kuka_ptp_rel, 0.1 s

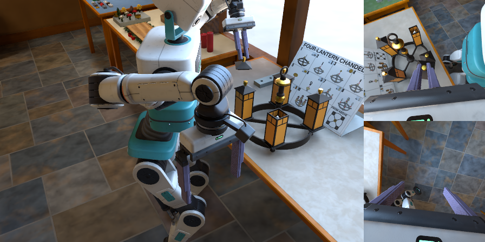R joints 31 126 -23 81 -61 106 -152, 234 -619 1145, 0 0 -100, -77 -64 0, 128. L joints 92 77 -55 133 -58 82 -7, 322 174 1092, 19 -53 -83, -94 -33 0, 17. Torso joints 326. Base. Camera 264 -1138 1701, -14 80 -59, 99 13 -5

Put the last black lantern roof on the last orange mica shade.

R: PTP_REL {A1 0.30, A2 -0.13, A3 -0.39, A4 0.37, A5 -0.13, A6 -0.27, A7 0.14}
L: PTP_REL {A1 2.02, A2 -6.48, A3 -1.79, A4 -0.61, A5 -4.24, A6 -0.48, A7 7.86}
L: GRIP(0.9)
SET_torso({t1 2.4})
